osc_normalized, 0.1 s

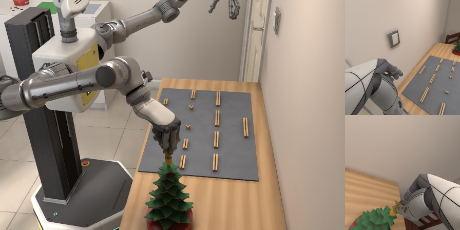R 585 -586 279, 8 -8 -99, 90 -41 11, 0, tips 18 46 134, 18 58 135, 7 49 68, -11 47 60. L 639 331 350, -22 -37 -90, -86 52 0, 104, tips 9 10 133, 25 -112 135, 6 -113 135, -11 -113 131. Base. Camera 749 -1334 893, -16 82 -55, 98 19 -1

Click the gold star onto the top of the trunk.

[0.000, 0.004, -0.011, 0.000, 0.000, 0.000, 1.00, 0.000, 0.000, 0.000, 0.000, 0.000, 0.000, 0.000, 0.000, 0.000, 0.000, 0.000, 0.000, 0.000, 0.000, 0.000, 0.000, 0.000, 0.000, -1.00, 0.000, 0.000, 0.000, 0.000, 0.000, 0.000, 0.000, 0.000, 0.000, 0.000, 0.000, 0.000, 0.000, 0.000, 0.000]
